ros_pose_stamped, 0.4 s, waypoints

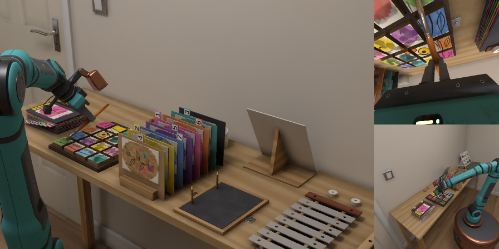R 512 163 88, 56 -20 -80, 35 94 1, 12. Camera -798 -1003 817, 79 47 -40, 51 -86 0
pose: {position: {x: 0.5123, y: 0.1634, z: 0.0880}, orientation: {x: 0.168, y: 0.934, z: -0.053, w: 0.310}}
gripper: {position: 0.0118}

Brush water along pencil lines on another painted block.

pose: {position: {x: 0.4990, y: 0.1670, z: 0.0861}, orientation: {x: 0.168, y: 0.934, z: -0.053, w: 0.310}}
gripper: {position: 0.0000}
